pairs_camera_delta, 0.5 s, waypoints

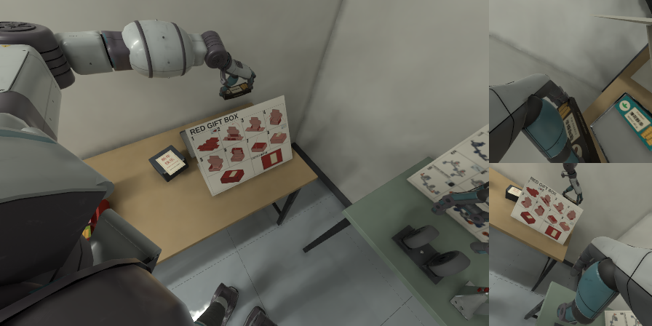R 448 132 378, -1 58 82, -40 -75 52, 39, tips 21 17 153, 22 99 155, 8 54 93. L -33 -344 850, -18 26 95, -89 37 -27, 119, tips 21 20 149, 30 -129 154, 6 -131 154. Base. Camera 719, 0 -57 -82

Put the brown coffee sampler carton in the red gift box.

R: position x=+0 y=+0 z=-1 rotation rx=+0.1 ry=+0.1 rz=+0.0 grip=+1 thumb thumb_x=+0 thumb_y=+0 thumb_z=+0 index index_x=+0 index_y=+0 index_z=+0 middle middle_x=+0 middle_y=+0 middle_z=+0 | L: position x=-7 y=-15 z=-126 rotation rx=-2.2 ry=+6.8 rz=+9.5 grip=-4 thumb thumb_x=+0 thumb_y=-6 thumb_z=+2 index index_x=+0 index_y=+2 index_z=+1 middle middle_x=+0 middle_y=+1 middle_z=+0 | base forward=+0 left=+0 turn_left=+0.0
